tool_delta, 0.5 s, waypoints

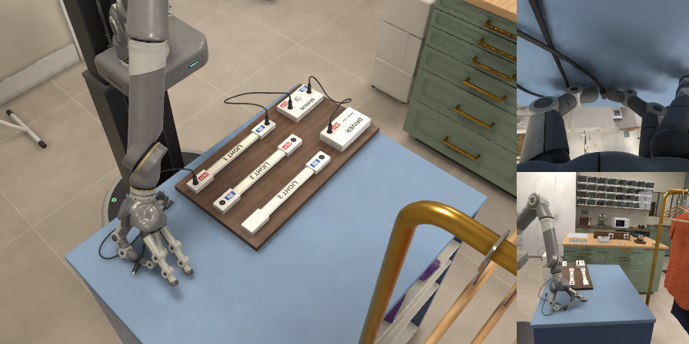R -332 1121 636, -16 85 -51, 88 -11 -45, 12, tips 0 -19 157, 30 125 157, 0 16 160, -30 125 157. Base. Camera 1988, -3 77 63, 100 3 0

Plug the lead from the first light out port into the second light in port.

R502501502500500500488t500503499i500500500m500491497r500500500 B500500500
